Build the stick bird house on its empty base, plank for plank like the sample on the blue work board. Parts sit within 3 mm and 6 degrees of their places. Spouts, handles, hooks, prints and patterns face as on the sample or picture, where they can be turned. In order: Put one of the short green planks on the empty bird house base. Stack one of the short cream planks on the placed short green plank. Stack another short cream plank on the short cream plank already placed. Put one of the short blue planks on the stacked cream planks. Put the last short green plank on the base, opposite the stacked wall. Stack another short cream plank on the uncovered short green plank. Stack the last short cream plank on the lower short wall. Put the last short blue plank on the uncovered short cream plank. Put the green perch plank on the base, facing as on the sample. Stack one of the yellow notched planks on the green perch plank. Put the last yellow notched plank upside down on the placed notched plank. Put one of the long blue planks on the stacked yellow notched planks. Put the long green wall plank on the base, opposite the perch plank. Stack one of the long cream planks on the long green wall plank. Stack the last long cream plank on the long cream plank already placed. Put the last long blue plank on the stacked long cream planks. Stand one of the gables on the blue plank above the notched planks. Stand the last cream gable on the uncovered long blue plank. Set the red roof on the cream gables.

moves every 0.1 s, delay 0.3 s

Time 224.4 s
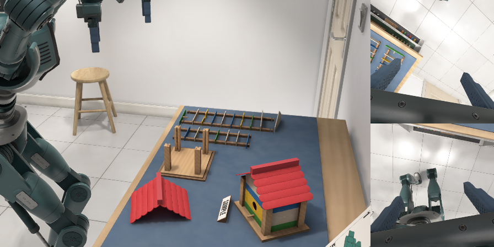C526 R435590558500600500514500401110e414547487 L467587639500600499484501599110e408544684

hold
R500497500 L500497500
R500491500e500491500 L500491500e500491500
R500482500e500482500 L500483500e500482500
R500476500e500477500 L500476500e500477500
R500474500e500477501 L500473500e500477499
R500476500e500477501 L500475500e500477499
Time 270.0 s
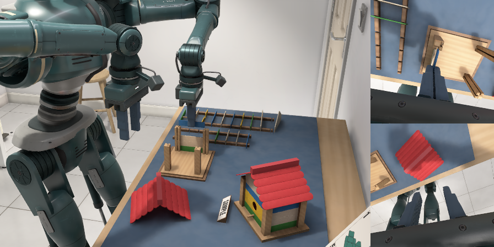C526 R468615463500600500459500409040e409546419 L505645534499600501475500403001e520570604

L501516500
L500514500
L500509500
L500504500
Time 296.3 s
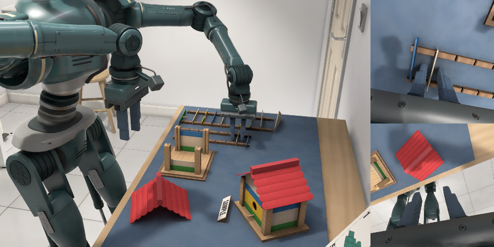C526 R468615463500600500459500409040e409547419 L543668555500600500403500524020e517580617

L500500500500500500480
hold
hold
hold
L500500500
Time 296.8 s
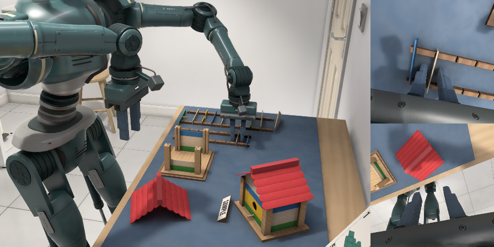C526 R468615463500600500459500409040e409547419 L543669554500600500403500524011e517580616

hold
L500496500
L500490500
L500483500500499500500
L500477500500496500500
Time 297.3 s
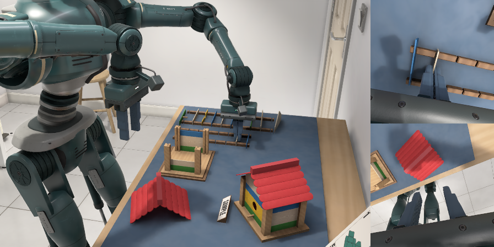C526 R468615463500600500459500409040e409547419 L543668554500600500403500524001e517580617

L500471500500492500500
L500466500500486500500
L498466499500483500500e498482505
L495468496500481500500
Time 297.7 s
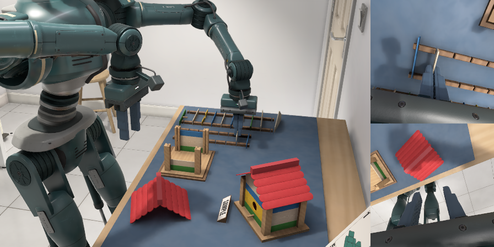C526 R468615463500600500459500409040e409547419 L543660554500600500402500520001e517576619

L492474492500481500500
L489480488500482500500
L485486484500482500500
L481491479500482500500
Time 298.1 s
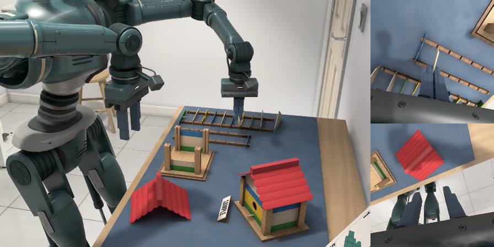C526 R468615463500600500459500409040e409547419 L542646553500600500400500495001e516570620

L478496476500482501500
L477499473500481501500
L475500473500481500500
L475500472500481500500
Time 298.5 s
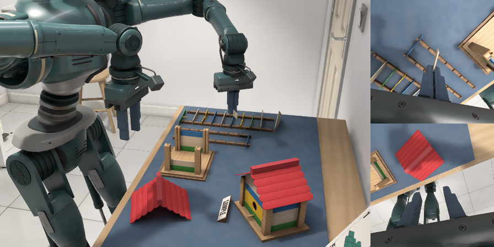C526 R468615463500600500459500409040e409547419 L535641546501600500405501469001e518568615

L475500472500481500500e504495475
L475500473499482500500
L475500472499482500500
L475500473500481501500
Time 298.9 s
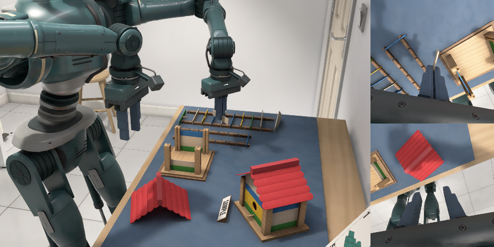C526 R468615463500600500459500409040e409547419 L524641534500600501417500444001e520567605

L475500473500481501500
L475500473500481500500
L475500472500481500500
L475500472499482500500
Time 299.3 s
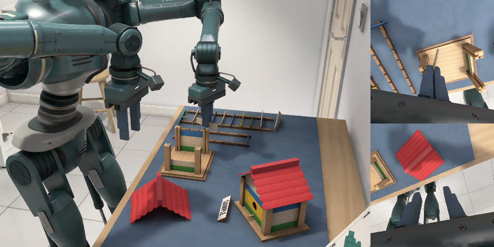C526 R468615463500600500459500409040e409547419 L513641523499600501436500423001e520567593

L477502475499482500500
L481505479500482500500
L487508485500486500500
L494510493500492500500
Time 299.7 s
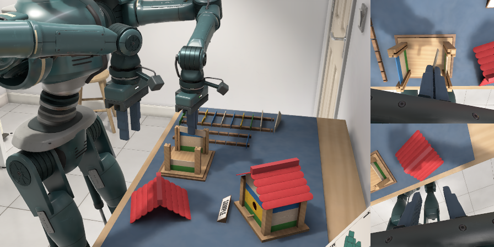C526 R468615463500600500459500409040e409547419 L502641511499600500459500409001e519567580

L499508499
L500504500
hold
hold
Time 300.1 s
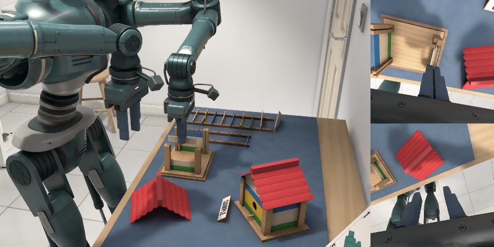C526 R468615463500600500459500409040e409547419 L498644506500600501475501403001e518569575

hold
L501502501
L501504501
L501506500
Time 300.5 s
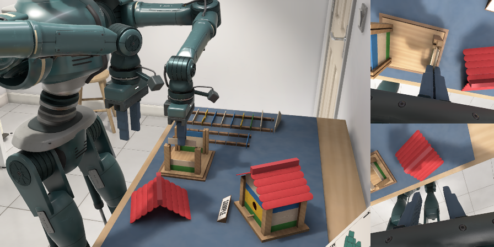C526 R468615463500600500459500409040e409547419 L497645506499600501475500403001e518569575

L500508500
L500513500
L500517500
L500519500
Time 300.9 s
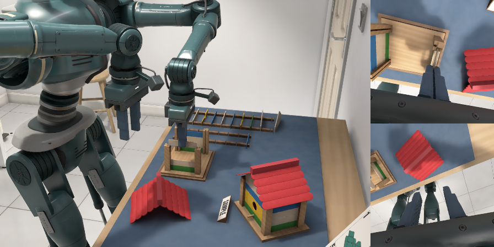C526 R468615463500600500459500409040e409547419 L498647506499600501475500403001e518571575

L500519500
L501515500
L500510500
hold
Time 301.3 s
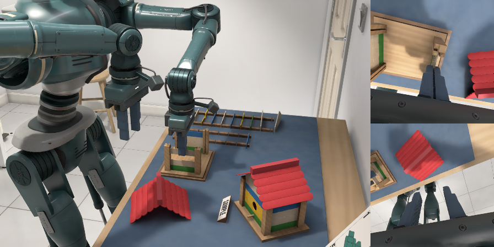C526 R468615463500600500459500409040e409547419 L498655506499600501475500403001e517575574

L500501500
hold
hold
L500500500500500501515
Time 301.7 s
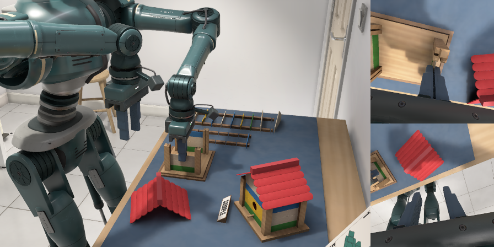C526 R468615463500600500459500409040e409547419 L498658506499600501475500403001e517577573

hold
hold
hold
L500496500
L500488500e501489502
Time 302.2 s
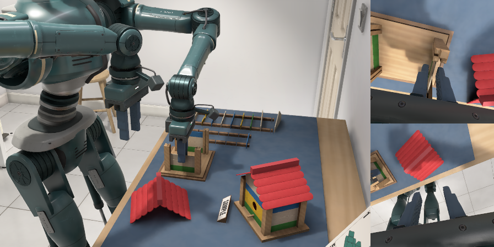C526 R468615463500600500459500409040e409547419 L498658506499600501475500403016e517577573

L501477500
L501466501
L505465505500503500511
L512474510500508500500
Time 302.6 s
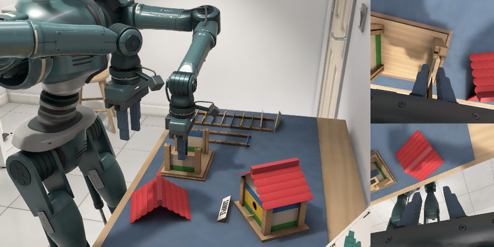C526 R468615463500600500459500409040e409547419 L498652506499600500475500403016e518573574

L518487515500513500500
L523496519500517500500
L526502522500519500500
L527503522500519500500
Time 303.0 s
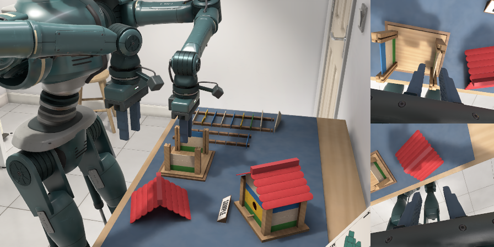C526 R468615463500600500459500409040e409547419 L502641510499600500465500406027e519567580

L527504522500519499500
L527503523500520499500
L527503523501520500500
L527503522501519500500
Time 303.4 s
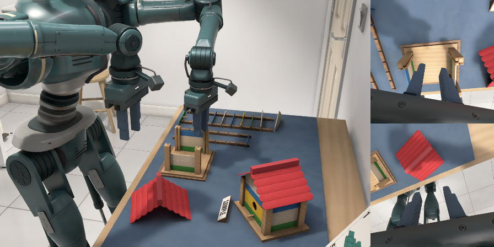C526 R468615463500600500459500409040e409547419 L514642519499600500440499420027e520568591

L527504522500519500500
L527503522500520499500
L527503523500520499500e498499518
L526503522500520500500
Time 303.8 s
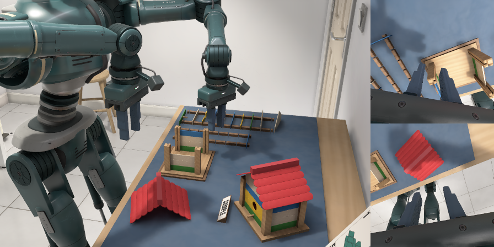C526 R468615463500600500459500409040e409547419 L526644528499600500420499440027e520569600

L526502522500519500500
L527503522500519500500
L526504521500519500500
L524506520500519500500
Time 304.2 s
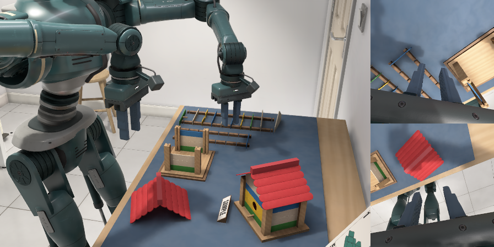C526 R468615463500600500459500409040e409547419 L537645538500600500406500465027e519570608

L521510517500520499500
L517515513500520499500
L512521509500519500500
L506527505500519500500
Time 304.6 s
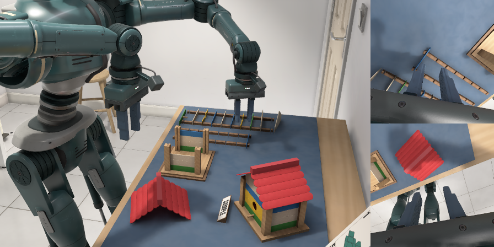C526 R468615463500600500459500409040e409547419 L547648546500600500400500493027e519572612

L503527502500516500500
L501522501500510500500
L500514500500505499500
hold
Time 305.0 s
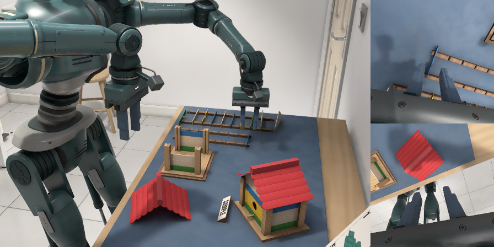C526 R468615463500600500459500409040e409547419 L551658549500600500402500520027e519577611

L499501499500500500500
L500500500
hold
L500503502500500500493
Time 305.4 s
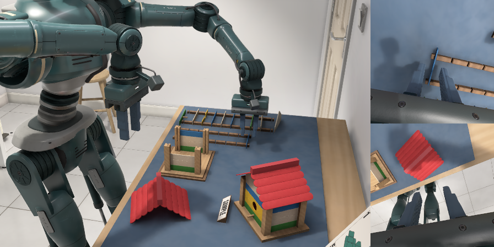C526 R468615463500600500459500409040e409547419 L551662549500600500403500524027e519579611

L500507504
L499511504
L500513502
L500513501
L500510500
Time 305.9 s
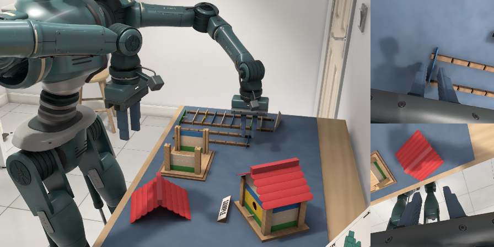C526 R468615463500600500459500409040e409547419 L551664550500600500403500524020e519580611

L500506500
hold
hold
L500500500500500500480
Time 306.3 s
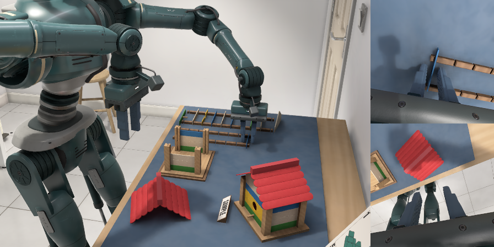C526 R468615463500600500459500409040e409547419 L551668550500600500403500524020e518583610

hold
hold
hold
L500499500
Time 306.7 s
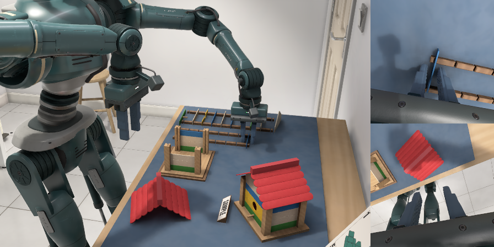C526 R468615463500600500459500409040e409547419 L551669550500600500403500524010e518583610

L500493500
L500487500500499500500e501490501
L500479500500497500500
L500473500500495500500
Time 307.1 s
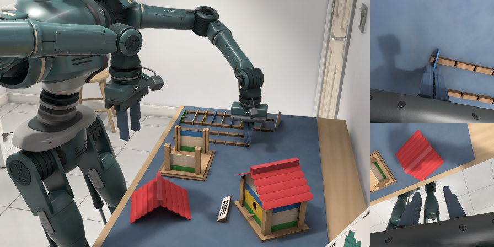C526 R468615463500600500459500409040e409547419 L551668550500600500403500524001e518582611

L500467500500489500500
L499464500501484500500
L497466497500482500500
L493471494500482500500
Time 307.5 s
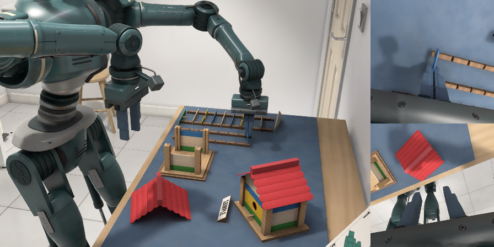C526 R468615463500600500459500409040e409547419 L551659550500600500402500518001e518576613

L488477491500481500500
L484482487500481500500
L480489482500482501500
L476494478500482501500
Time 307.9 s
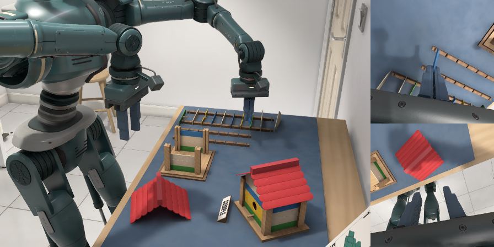C526 R468615463500600500459500409040e409547419 L549645549500600500400500492001e518570614

L473498477500482500500e503494485
L471500476500481500500
L471501475500481500500
L470500474500481501500
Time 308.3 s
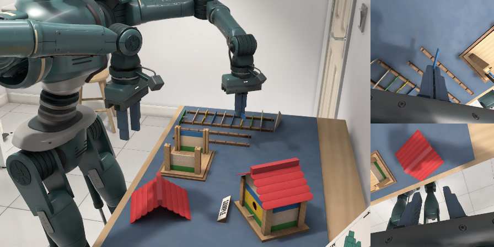C526 R468615463500600500459500409040e409546419 L539641541500600500406500465001e519568609

L471500474500481501500
L471500475500481500500
L470500475499481500500
L470500475499482500500
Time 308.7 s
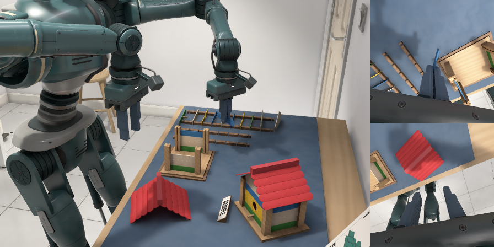C526 R468615463500600500459500409040e409546419 L527641530499600501419500441001e520567601

L471501475500482500500
L471501475500481500500e498496471
L471500475500481501500
L472500476500481501500
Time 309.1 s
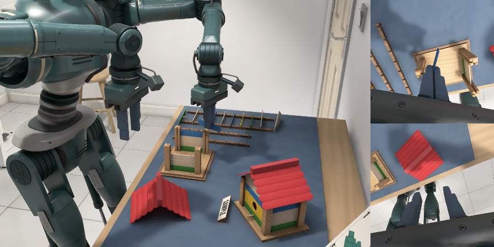C526 R468615463500600500459500409040e409546419 L514641520499600500438500421001e520567590

L475503479500482500500
L480507483500484500500
L489509490499490500500
L496509497499495500500
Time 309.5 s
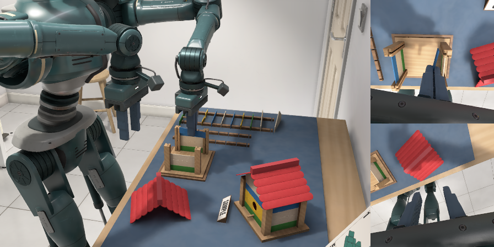C526 R468615463500600500459500409040e409547419 L502641509499600501463500407001e518567578

L500506500
hold
hold
hold
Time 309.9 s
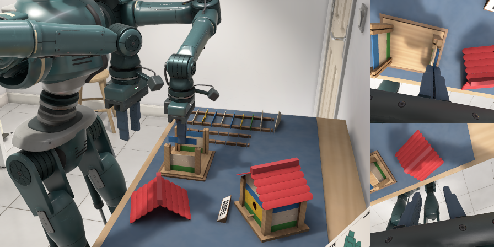C526 R468615463500600500459500409040e409547419 L497644506499600500475500403001e518568575

L500502501501500500500
L500505501
L500507500
L500508500
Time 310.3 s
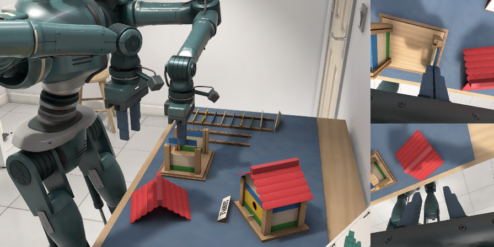C526 R468615463500600500459500409040e409547419 L498645506499600500475500403001e518569575

L500512500
L500515500
L501513500
L500509500
